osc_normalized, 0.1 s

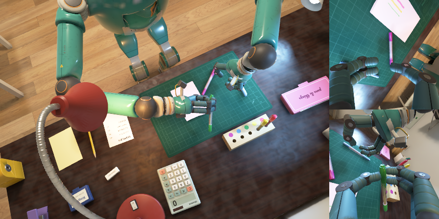R 647 70 879, 23 93 -29, 73 2 68, 6, tips 0 -14 129, 12 9 131, -12 10 131. L 569 160 832, -32 -20 -93, -79 -48 38, 22, tips 0 20 129, 12 -19 130, -12 -19 131. Base. Camera 889 -132 1619, -37 5 -93, 41 90 -11

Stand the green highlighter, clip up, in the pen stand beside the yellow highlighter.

[0.118, 0.053, 0.044, 0.123, 0.126, -0.101, 1.00, 0.000, 0.000, 0.000, 0.000, 0.000, 0.000, 0.000, 0.000, 0.000, -0.004, 0.036, -0.014, 0.013, -0.040, -0.251, 0.65, 0.000, 0.000, 0.000, 0.000, 0.000, 0.000, 0.000, 0.000, 0.000, 0.000, 0.000, 0.000]
